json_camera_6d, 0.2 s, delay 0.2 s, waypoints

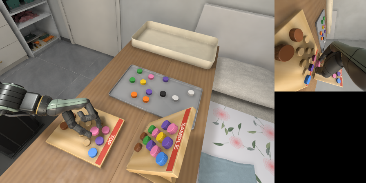R -161 135 536, 57 80 17, 66 -57 48, 13, tips 20 34 148, 20 78 150, 9 54 76, -13 51 68. Base. Camera 574, 5 -65 -76
{"arm": {"position": [-0.161, 0.135, 0.536], "rotation": [-0.485, 0.162, 0.859, 0.662, -0.574, 0.482], "gripper": 0.013, "thumb": [0.020, 0.034, 0.148], "index": [0.020, 0.078, 0.150], "middle": [0.009, 0.054, 0.076], "ring": [-0.013, 0.051, 0.068]}, "base": [0.000, 0.000, 0.000]}

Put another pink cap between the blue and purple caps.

{"arm": {"position": [-0.189, 0.168, 0.528], "rotation": [-0.488, 0.162, 0.858, 0.668, -0.563, 0.486], "gripper": 0.000, "thumb": [0.021, 0.047, 0.145], "index": [0.023, 0.064, 0.147], "middle": [0.009, 0.054, 0.076], "ring": [-0.013, 0.050, 0.068]}, "base": [0.000, 0.000, 0.000]}
